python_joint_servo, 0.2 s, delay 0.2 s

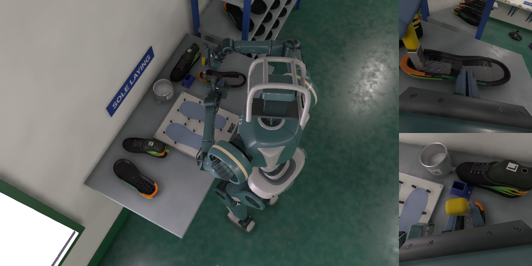R joints 57 48 -63 95 -109 55 -4, 566 -170 103, 44 44 -79, 71 -71 0, 21. L joints 25 -3 -51 81 -145 37 -20, 464 -201 32, 40 -80 -44, -90 -44 -1, 2. Torso joints 415. Base. Camera -275 602 1715, 33 -27 -90, -72 -69 -6
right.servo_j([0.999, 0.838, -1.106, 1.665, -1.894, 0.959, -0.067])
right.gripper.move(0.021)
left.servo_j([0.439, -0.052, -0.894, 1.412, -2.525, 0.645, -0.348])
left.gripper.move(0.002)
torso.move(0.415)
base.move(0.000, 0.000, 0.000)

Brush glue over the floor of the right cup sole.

right.servo_j([0.963, 0.918, -1.089, 1.706, -1.856, 0.933, -0.107])
right.gripper.move(0.000)
left.servo_j([0.442, -0.055, -0.896, 1.397, -2.523, 0.646, -0.349])
left.gripper.move(0.006)
